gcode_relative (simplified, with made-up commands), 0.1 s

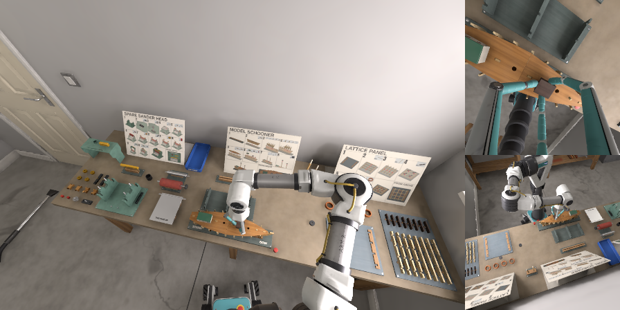R 410 -58 123, -1 -3 -100, -28 -96 3, 29, tips 0 -18 198, 20 10 199, -20 9 199. Camera 111 -11 1030, 62 -4 -78, -6 -100 0

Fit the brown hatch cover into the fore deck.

G91 G1 X0.0 Y-0.2 Z-2.5 A0.0 B0.0 C0.0 S13.7
